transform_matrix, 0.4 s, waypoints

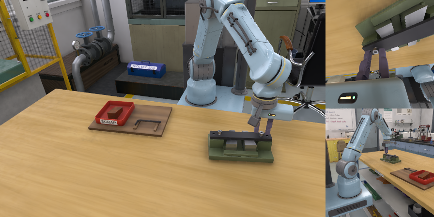R 512 272 87, 0 0 -100, -1 -100 0, 20. Camera 1150 225 549, -78 -32 -53, -34 94 -7
matrix: 1.000 -0.014 0.002 0.512 -0.014 -1.000 0.000 0.272 0.002 0.000 -1.000 0.087; gripper: 0.020

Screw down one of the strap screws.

matrix: 0.984 -0.180 0.002 0.511 -0.180 -0.984 0.000 0.276 0.002 0.000 -1.000 0.081; gripper: 0.000
